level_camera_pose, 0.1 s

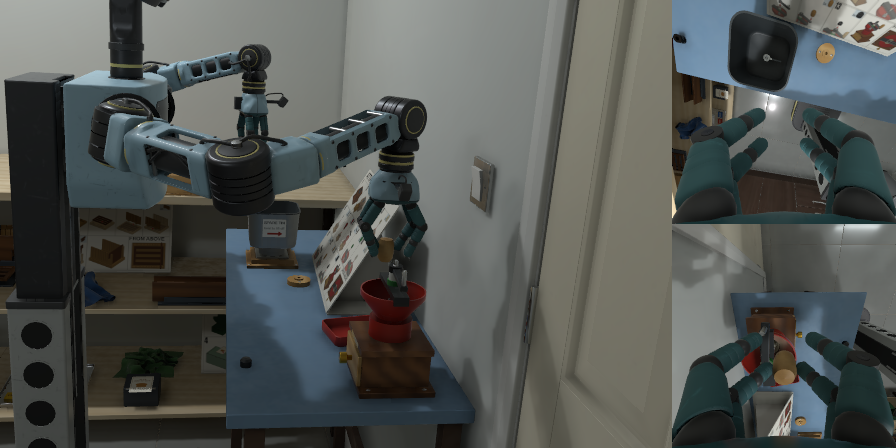R 114 364 1202, 0 100 -1, -99 -1 -15, 44, tips 19 -30 131, 19 30 131, -19 21 130, -19 -20 130. L -198 317 1867, 0 100 0, 37 0 -93, 37, tips 19 27 131, 19 -27 131, -19 -26 131, -19 26 131. Base. Camera 653, 2 27 96, 100 -6 0
R528591550500600499401499485044t500500500i500500500m500500500r500500500 L451579717500600500537500407037t500500500i500500500m500500500r500500500 B500500500

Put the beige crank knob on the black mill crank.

R537588545501600498401500485043i500499500m500493498r500508498
